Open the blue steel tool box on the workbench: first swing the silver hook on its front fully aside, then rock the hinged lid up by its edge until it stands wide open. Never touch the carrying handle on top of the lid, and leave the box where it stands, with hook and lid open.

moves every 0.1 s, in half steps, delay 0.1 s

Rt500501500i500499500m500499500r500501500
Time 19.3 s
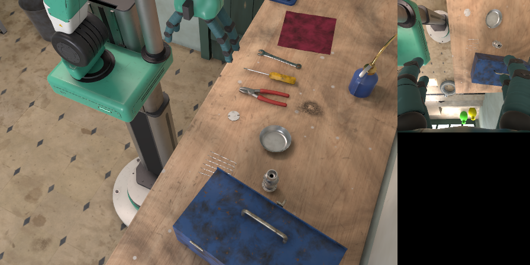C558 R493651400500600500590500455126t518426647i518574647m482574647r482426647e425587433

R510506491498504499500t500512500i500488500m500488500r500512500
R524518477494510498500
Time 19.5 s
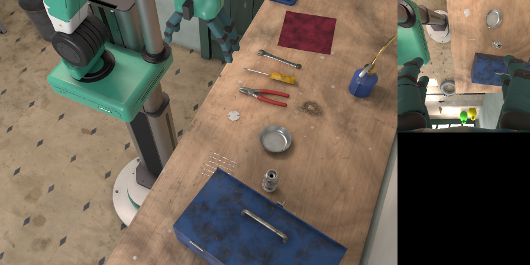C558 R494651400500600499589499455126t518429647i518571647m482571647r482429647e425587432

R542532462493518497500t500511499i500489499m500489499r500511499
R555546450488524498500t500507499i500490499m500490499r500510499
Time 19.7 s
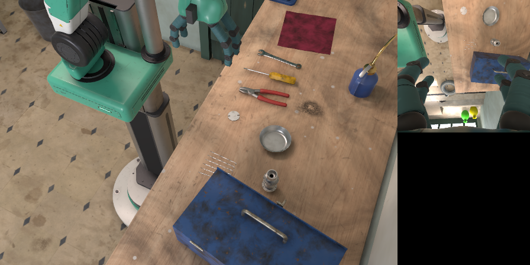C558 R497654396501600497586497450108t518438647i518562647m482562647r482438647e429588431

R562556444486526497500t500506500i500489500m500489500r500511500
R564562443487528495500t500505500i500488500m500488500r500512500
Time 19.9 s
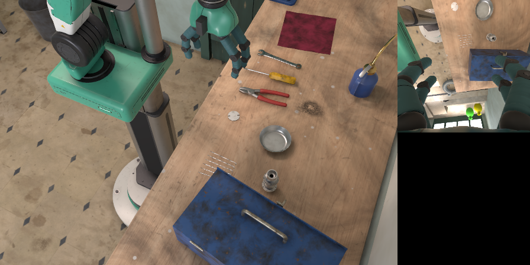C558 R504660390501600492581494442098t518442646i518556646m482556646r482444646e435590428

R563564447487528495500t500506500i500488500m500488500r500512500
R561568446484528496500t500507500i500488500m500488500r500512500
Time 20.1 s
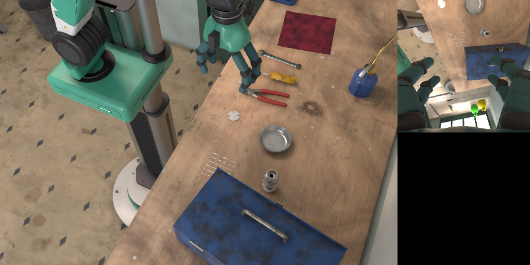C558 R510666385502599488575491434087t518445646i518548647m482548647r482452647e442593424

R560572448482528495500t500508500i500488500m500488500r500512500
R557576451485528494500t500509500i500488500m500488500r500512500
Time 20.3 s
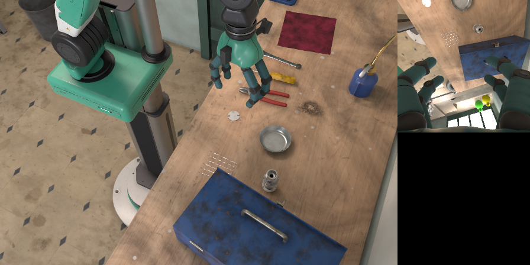C558 R516674379501598482568486428076t518450647i518542647m482542647r482458647e449596422

R556578453485530494500t500509500i500488500m500488500r500512500
R555580452485530494500t500509500i500490500m500490500r500510500
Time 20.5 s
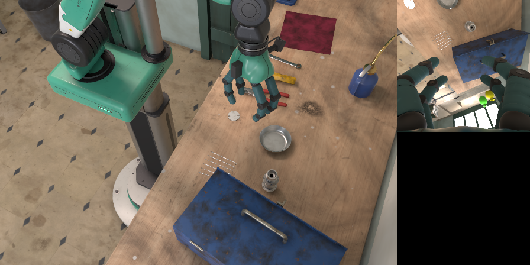C558 R522682374501597477559481422063t518456646i518535647m482535647r482465647e456601419

R553582456485528494500t500511500i500495500m500495500r500505500
R550584459485528494500t500512500i500496500m500496500r500504500
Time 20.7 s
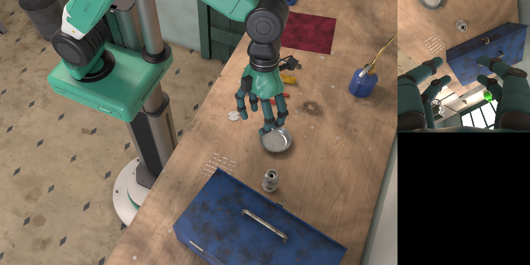C558 R528690369499596472551476417053t518462647i518530647m482530647r482470647e463606416

R547586460484528496500t500504500i500498500m500498500r500501500
R545590459484528496500t500506499i500486497m500486497r500514497
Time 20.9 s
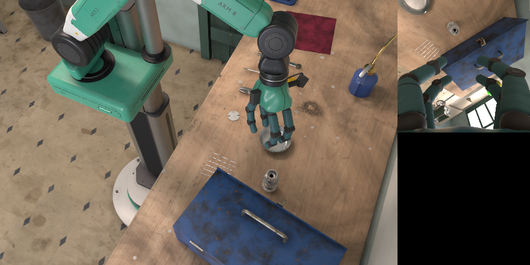C558 R533699365498595468542471414045t518468647i518529647m482529647r482471647e470612414

R543592461485528494500t500504500i500499500m500499500r500501500
R539594464485528494500t500510498i500488497m500488497r500512497
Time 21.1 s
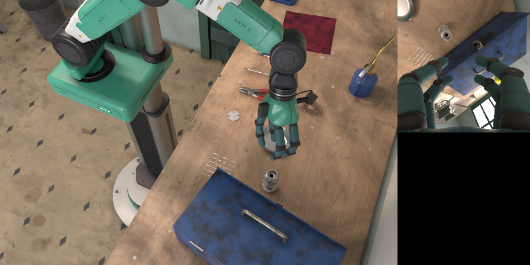C558 R537708361495593463532466412036t518470646i518522645m482522645r482478645e476619411

R530590471487526495500t500502500i500506501m500506501r500494501
R522584476487524495500
